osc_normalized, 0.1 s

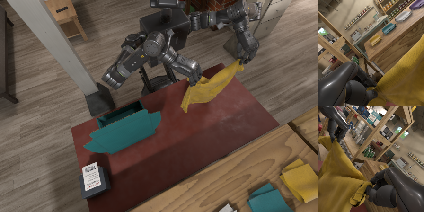R 539 -123 372, 22 20 -95, 71 63 30, 0, tips 24 57 119, 21 72 125, 6 42 122, -12 55 122, -27 57 110. L 541 161 336, 25 -1 -97, -97 4 -25, 0, tips 14 -36 125, 22 -50 126, 2 -49 127, -12 -47 122, -27 -49 110. Base. Camera 878 -420 932, -45 18 -88, 44 90 -5

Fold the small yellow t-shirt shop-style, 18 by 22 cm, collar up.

[0.008, -0.003, 0.037, 0.006, 0.002, -0.007, 1.00, 0.000, 0.000, 0.000, 0.000, 0.000, 0.000, 0.000, 0.000, 0.000, 0.000, 0.000, 0.000, 0.000, 0.000, 0.000, 0.001, 0.002, 0.075, 0.005, -0.020, -0.013, 1.00, 0.000, 0.000, 0.000, 0.000, 0.000, 0.000, 0.000, 0.000, 0.000, 0.000, 0.000, 0.000, 0.000, 0.000, 0.000, 0.000, 0.000, 0.000]
